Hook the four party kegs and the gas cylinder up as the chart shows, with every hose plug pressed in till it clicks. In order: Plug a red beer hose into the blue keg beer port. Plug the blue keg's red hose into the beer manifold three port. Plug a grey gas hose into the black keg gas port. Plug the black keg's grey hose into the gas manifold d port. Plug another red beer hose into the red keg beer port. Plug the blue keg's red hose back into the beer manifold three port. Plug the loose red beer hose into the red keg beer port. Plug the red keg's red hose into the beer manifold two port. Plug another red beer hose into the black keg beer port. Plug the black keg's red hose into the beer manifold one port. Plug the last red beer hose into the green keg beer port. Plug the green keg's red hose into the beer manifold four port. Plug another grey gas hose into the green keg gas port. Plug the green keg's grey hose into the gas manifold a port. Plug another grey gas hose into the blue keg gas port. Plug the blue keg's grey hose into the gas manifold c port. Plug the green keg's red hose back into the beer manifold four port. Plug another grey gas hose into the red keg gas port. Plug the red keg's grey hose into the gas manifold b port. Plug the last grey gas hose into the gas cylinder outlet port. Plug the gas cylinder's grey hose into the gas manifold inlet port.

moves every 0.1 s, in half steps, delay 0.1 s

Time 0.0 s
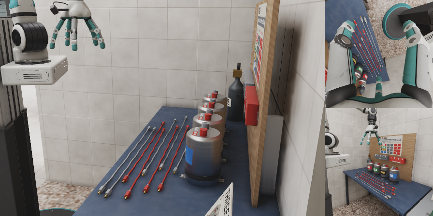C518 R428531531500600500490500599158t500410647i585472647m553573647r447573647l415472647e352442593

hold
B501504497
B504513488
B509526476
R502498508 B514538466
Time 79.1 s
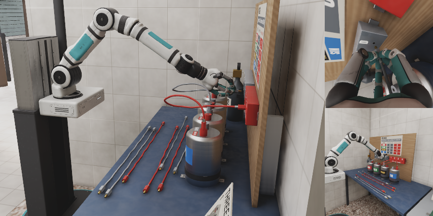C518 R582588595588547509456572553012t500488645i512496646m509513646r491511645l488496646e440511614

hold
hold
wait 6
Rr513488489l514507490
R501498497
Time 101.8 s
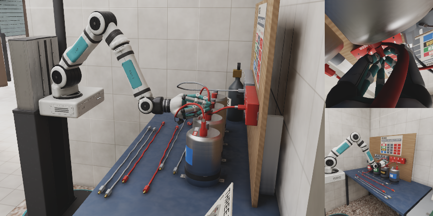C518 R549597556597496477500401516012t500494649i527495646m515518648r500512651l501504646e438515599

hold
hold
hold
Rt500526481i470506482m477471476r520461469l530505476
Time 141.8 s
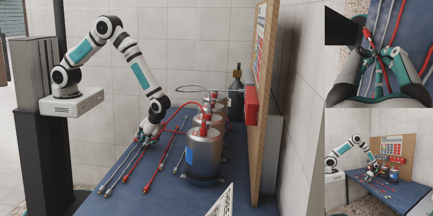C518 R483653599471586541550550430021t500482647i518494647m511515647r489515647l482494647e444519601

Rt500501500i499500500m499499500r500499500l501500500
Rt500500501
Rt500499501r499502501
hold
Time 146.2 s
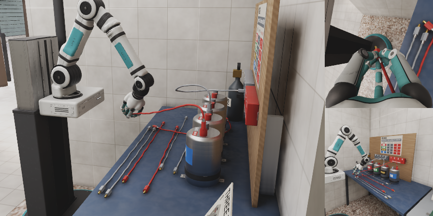C518 R460628631464578552544563436012t500488646i512496646m509512646r491512646l488496646e423499617

R510484485497512495500
R523466468491526489500
R535450454488538484500
R541442443487546482500
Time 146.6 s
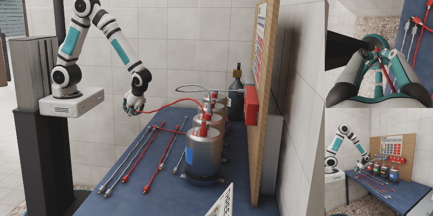C518 R465623626477582552538557427012t500488646i512496646m509512646r491512646l488496646e417497617

R546440440486552480500
R550436438487554482500
R550434438490554483500
R550434436492554482500
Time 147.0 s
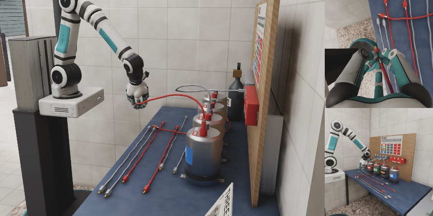C518 R477610613509588547512546412012t500488646i512496646m509512646r491512646l488496646e402492620

R552432435493554481500
R556430433498556480500
R559428431501556481500
R561430427503554482500
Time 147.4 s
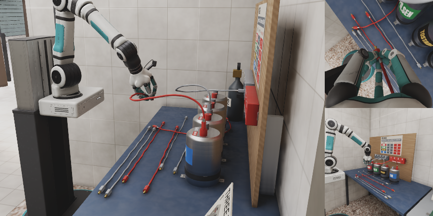C518 R490595598538586534480544412012t500488646i512496646m509512646r491512646l488496646e393490624

R567432424505552481500i484506490
R570438422509552483500
R575442422513552483500
R580450418515550482500
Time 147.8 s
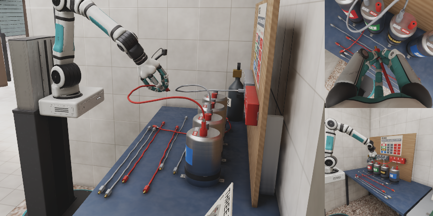C518 R506580581559578519454553429012t500488646i512496646m509512646r491512646l488496646e392490624

R581460417518548483500
R586468417520546483500
R589478418520544483500
R592488420522544482500
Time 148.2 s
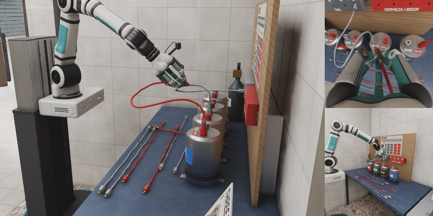C518 R525572562573568505440568457012t500488646i512496646m509512646r491512646l488496646e402492617

R595498421525542483500
R596506423525540483500i484505490m489485489r512486489l516505490
R595518426525538483500
R593532434525536483500
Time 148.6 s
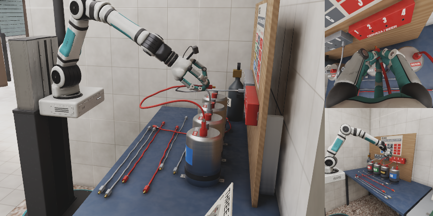C518 R547572544580559493440580491012t500488646i512496646m509512646r491512646l488496646e417499606

R589548446524530486500
R572560465518520492500
R552560481511514496500
R529542494506508499500
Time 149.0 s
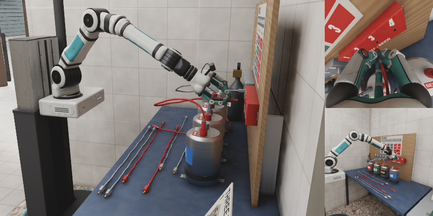C518 R565583533582555487447583516012t500488646i512496646m509512646r491512646l488496646e432512596

R514522501504502500500
R503508501
hold
R498498501
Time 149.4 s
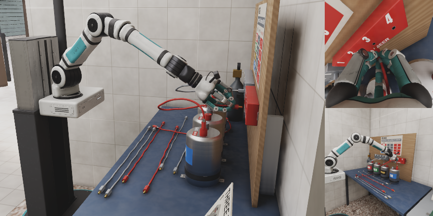C518 R568587532582555486448583520012t500488646i512496646m509512646r491512646l488496646e437516594

hold
hold
hold
hold
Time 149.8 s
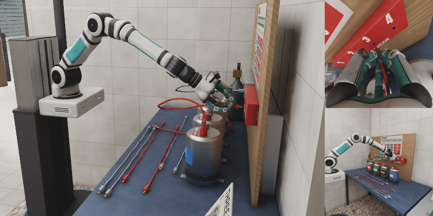C518 R568587532582555486448583519012t500488646i512496646m509512646r491512646l488496646e437517594

hold
hold
hold
hold
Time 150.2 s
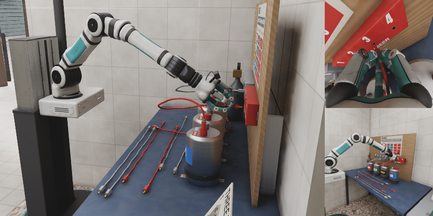C518 R568587532582555486448583519012t500488646i512496646m509512646r491512646l488496646e437517594

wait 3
Rt500511493i485505490r512485488l515506490
hold
R498498501
R504500500499498498500
R509500499500498496500
R511500498500498496500
R510498497
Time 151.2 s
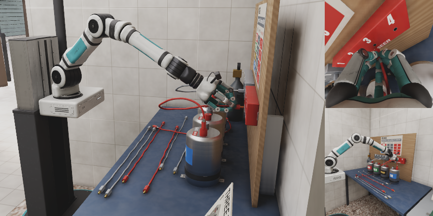C518 R570587532583554487449584518012t500488646i512496646m509512646r491512646l488496646e438518594

R510498497
R512496497
R517498497
R523498496i485505491m488485488
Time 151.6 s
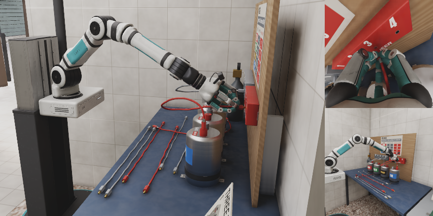C518 R572588531584553487449584518012t500488645i512496646m509512646r492512646l488496646e439520593

R525498495
R528496493i483505489m489485489r510484489l517504489
R526498494
hold
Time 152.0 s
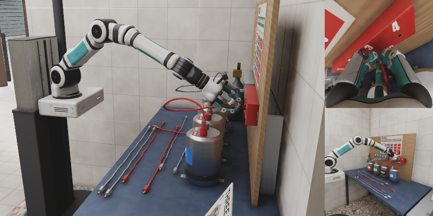C518 R575587531583554488448584518012t500490644i512497646m508514646r491514646l488498646e442523592

R512498497
R506498499
R502500499
R498498501
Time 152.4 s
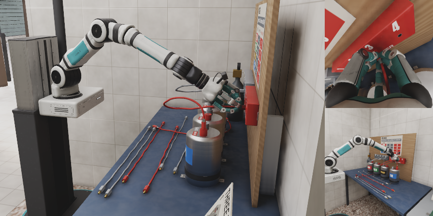C518 R575587531583554488449584518012t500490644i512497646m509513646r491513646l488497646e442522592

R498498501
hold
hold
Rm490485490r511485490l517505489
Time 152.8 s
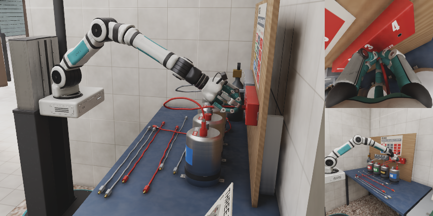C518 R575588531584553487449584518012t500489645i512497646m509513646r491513646l488497646e441522592

hold
Rt500505497i491503495m495492495r506492495l509503495
Rt500501500i499500500m499500500r500500499l501500500
Rt500499500i501500500m500501500r500501500l499500500
Rr499500500
Rt500499499i501500499m501500499r500500499l500500499
Rt500499499m501500499r499500499l499499499
Rt500494500i505498500m503504500r497504500l495498500
Rt500489501i509496500m507508500r494508500l489496499
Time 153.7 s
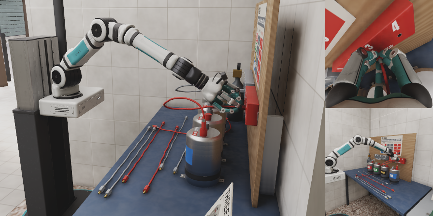C518 R575587531584553487449584518017t500487644i514496646m510515645r489515646l486496646e441522592

Rt500487502i512495501m509511501r492511501l487495501
Rt500487502i513495501m508510501r493510501l487495501
Rt500488501i512496501m507509501r494509501l489496501
Rm504505500r497505500
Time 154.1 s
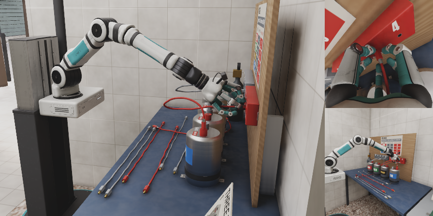C518 R575587531584553487449584518045t500472647i526491647m518526646r482525647l472491647e441522592

Rm501502500r499502500
Rt500495501
Rm499499500
Rt500495501
Rt500495501
Rt500494502
R494490501
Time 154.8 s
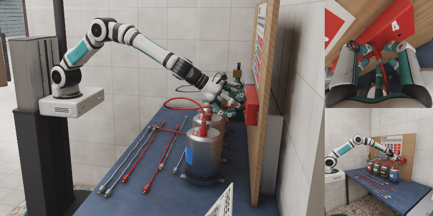C518 R574588531584553487449584518052t500467646i533489647m520528646r480528647l467489647e441522592

R487474501t500494502
R475452501
R460434503t500499500
R452424505t500503500
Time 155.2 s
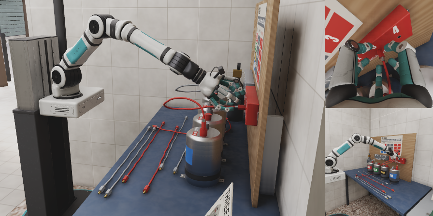C518 R571580531584553487449584518056t500462647i533489647m520528646r480528647l467489647e438518593

R451422508t500503499
R444438528494494506500t500503499
R431468561480482514500
R419488587469470518500
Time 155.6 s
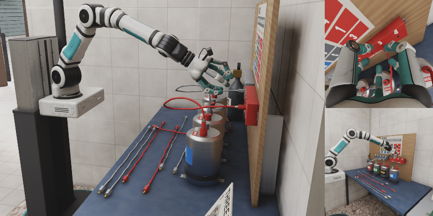C518 R559566536583555488447584513054t500465647i533489647m520528646r480528647l467489647e428508599

R416494598463464520500
R414496599461462521500
R415498596460460519500
R416498593459458517500
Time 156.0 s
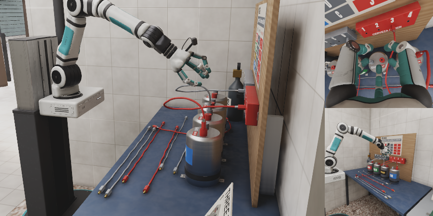C518 R540565557577563492437574474053t500465646i533489647m520528646r480528647l467489647e412496612

R417496592460456514500
R419496591461456513500
R418498590460456512500
R423502589462454511500
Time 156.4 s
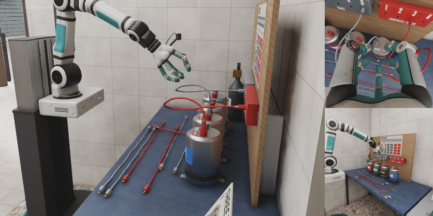C518 R522565577573568496446554435053t500465646i533489647m520528646r480528647l467489647e394490624

R429506588464452510500
R439514587466452513500
R452524584470450515500
R463534580474448515500
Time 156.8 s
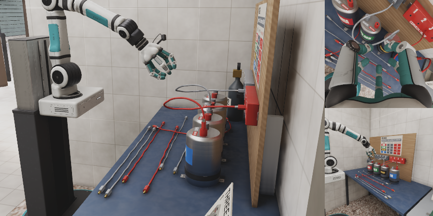C518 R508567597568574501471528409053t500465646i533489647m520528646r480528647l467489647e377490633

R469540578477446516500
R473546581477446516500
R475548580476448514500
R476550577474448511500
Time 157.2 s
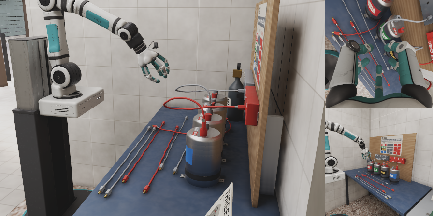C518 R501577615556582511507508401053t500465646i533489647m520528646r480528647l467489647e373491633

R476552574473448505500
R481556571474446504500
R488558567476446507500
R498562564477448509500
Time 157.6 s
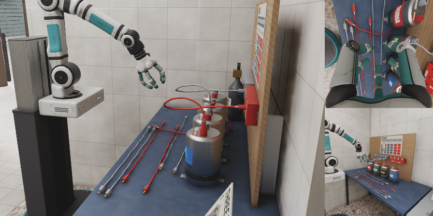C518 R496589631547587514546489412053t500465646i533489647m520528646r480528647l467489647e375490631

R503566561478448513500
R506568557479446515500
R507570556480446514500
R506574554482446513500
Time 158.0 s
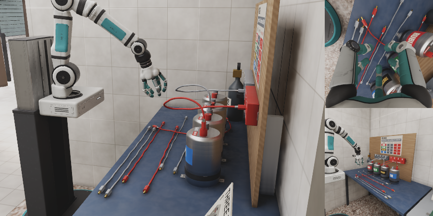C518 R497605645532594514578482441053t500465646i533489647m520528646r480528647l467489647e389490630

R505576553482446513500
R506582550482446513500
R506592543483448515500
R504596530484454516500
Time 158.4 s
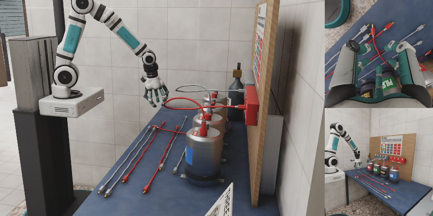C518 R498623657517598510597485480053t500465646i533489647m520528646r480528647l467489647e409494634

R500592516488462514500
R500574507491474512500
R498546501495486507500
R497522499499492503500
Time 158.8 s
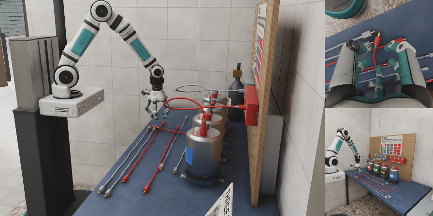C518 R498642660504600504600496506053t500465646i533489647m520528646r480528647l467489647e429503641

hold
hold
hold
hold
R498522497500504500500
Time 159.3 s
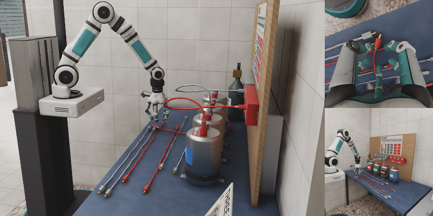C518 R498644660503600504600497509053t500465646i533489647m520528646r480528647l467489647e431504641

R498546497
R498550497500504500500
R496538498
R496528498499502498500
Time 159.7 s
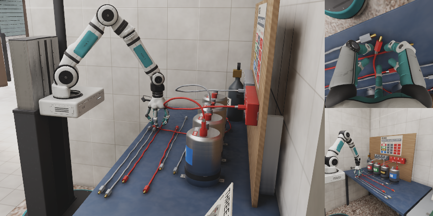C518 R498652660503600504600497506053t500465646i533489647m520528646r480528647l467489647e436508642

R497522499t500501500i497501500m500499500r501498500l502501500
R498516501t500505500i494502500m498496500r503495500l505502500
R497510499t500508500i491503500m495493500r505493500l508503500
Rt500510501i494502500m494492501r503495500l505502500
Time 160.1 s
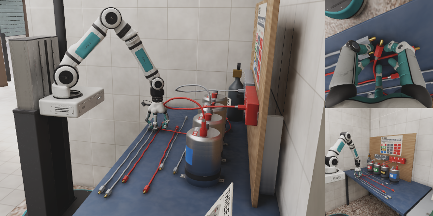C518 R498657660503600503600496505051t500467646i531490647m520527646r481527647l469490647e440511643

R499502498t500502500i494502499m497496500r503495500l505501500
R499502498t500498500m497496500r503495500l505501500
Rt500507497i490502496m495493496r506492496l509502497
Rt500513495i483505492m491487492r509487492l515504493
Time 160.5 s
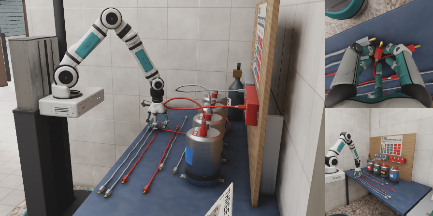C518 R498658660503600503600497505038t500472647i525493647m515521647r485521647l475492647e440511644

Rt500518492i479506488m488483488r512483488l519506489
Rt500515493i482504490m491487491r509487491
Rm493490494
Rt500508497i489500495m497496498r501495498l507501497
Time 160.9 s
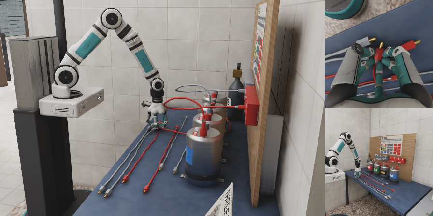C518 R498658660503600503600497505020t500478645i519497644m509513642r492514642l483495643e440511644

hold
R497494499
R497488499t500509496m497495497r502494497
R499486498
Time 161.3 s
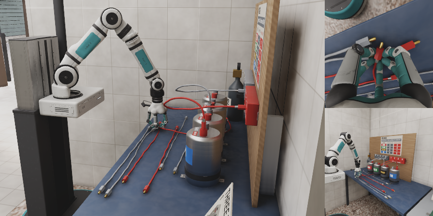C518 R498658660503600503600496505020t500477646i519497644m508513643r492514642l483495643e440511643

R499486498
R497490499
hold
hold
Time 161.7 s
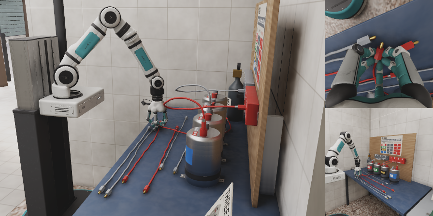C518 R498655660503600503600496505020t500478645i519498644m508513642r492514642l483494643e438510643

R499498498
hold
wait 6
R499496498
R499484498
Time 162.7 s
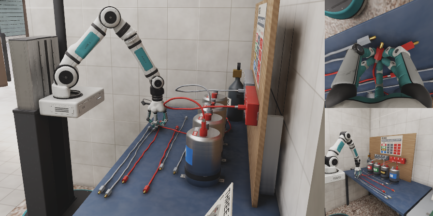C518 R498655660503600503600496505020t500478645i519498644m508513642r492514642l483494643e438510643

R497470499
R497452499
R497444499
R499454498t500510495i486501494m496493496r503492496l510503495
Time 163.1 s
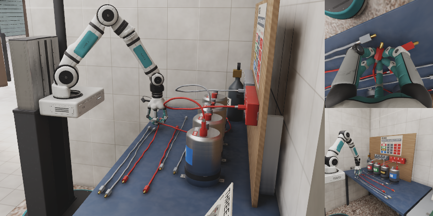C518 R498649660504600503600496505020t500478645i519498644m508513642r492514642l483494643e434506642

R499474498t500512494i484501492m495491495r504490495l511504494
R499488498t500513494i482502491m494490494r506489494l513505493
Rl513505492
Rt500513494m495491494
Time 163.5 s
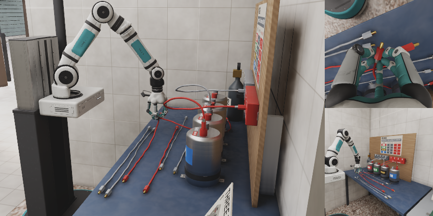C518 R498643659504600503600496505018t500478645i518498644m507512642r493514642l484495643e430504641

Rm496491494r505488494l513504493
hold
hold
Rt500514493i482500491r505488493l513505492
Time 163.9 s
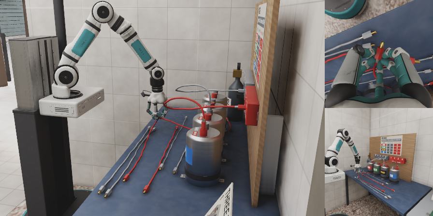C518 R498643659503600503600496505016t500479645i517500644m506511642r494513643l485494643e430504641

hold
hold
hold
hold
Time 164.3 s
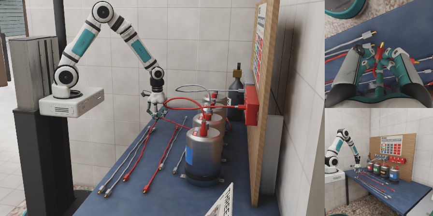C518 R498643659503600503600496505016t500479646i517500644m506511642r494513643l485494643e430504641

hold
hold
hold
hold
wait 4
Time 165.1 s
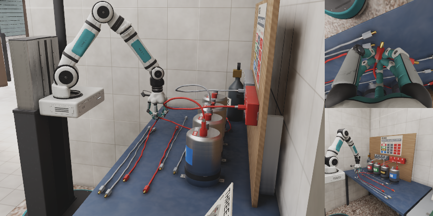C518 R498643659503600503600496505016t500479646i517500644m506511642r494513643l485495643e430504641

hold
hold
hold
hold
hold
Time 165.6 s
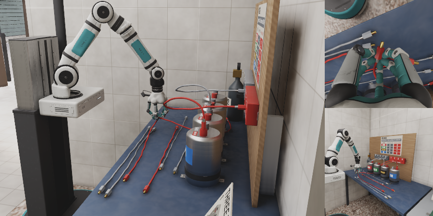C518 R498643659503600503600496505016t500479646i517500644m506510642r494513643l485495643e430504641

hold
hold
Ri482500490m495491494
hold
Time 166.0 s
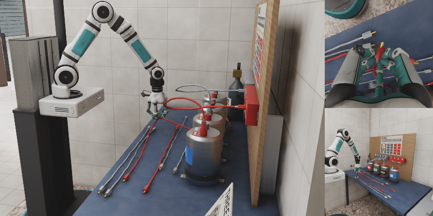C518 R498643659503600503600496505015t500479646i517500644m506510642r494513643l486494643e430504641

hold
hold
hold
hold
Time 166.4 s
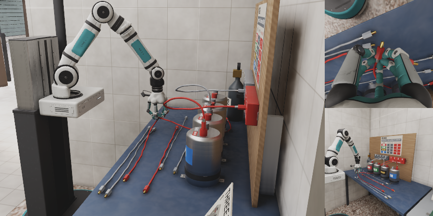C518 R498643659503600503600496505015t500479646i517500644m505510642r494513643l486494643e430504641

hold
hold
hold
hold
hold
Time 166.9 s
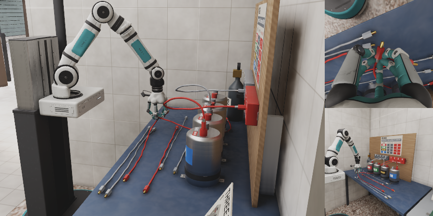C518 R498643659503600503600496505015t500479646i516500644m505510641r494513643l486494643e430504641

hold
hold
hold
hold
hold
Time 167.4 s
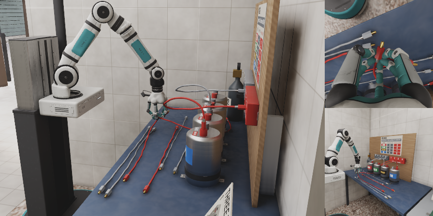C518 R498643659503600503600496505015t500479646i516501644m505510641r494513643l486494643e430504641

hold
hold
hold
hold
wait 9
